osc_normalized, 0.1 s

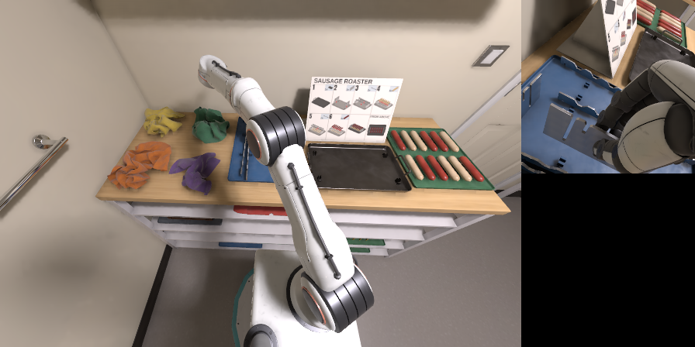R 730 229 999, 21 1 -98, 3 -100 0, 0, tips 21 57 177, 33 77 178, 9 77 178, -14 57 85, -30 58 77. Base. Head 3 53. Camera 16 162 1535, 60 3 -80, 5 -100 0

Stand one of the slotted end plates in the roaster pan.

[-0.022, -0.098, 0.063, 0.000, 0.000, 0.000, 1.00, 0.000, 0.000, 0.000, 0.000, 0.000, 0.000, 0.000, 0.000, 0.000, 0.000, 0.000, 0.000, 0.000, 0.000, 0.000, 0.000, 0.000, 0.000, 0.000, 0.000]
